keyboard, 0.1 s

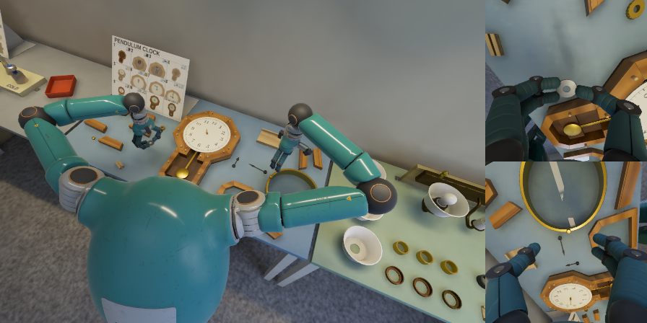R 207 709 505, -1 100 0, -62 0 -78, 80, tips 0 -49 145, 12 48 146, -12 48 146. L -353 822 645, -1 100 1, 73 0 69, 20, tips 0 21 130, 12 -16 130, -12 -16 130. Base. Camera 907, 6 82 57, 100 -7 0

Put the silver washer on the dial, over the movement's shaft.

R> x1 L> d25 w11 x15
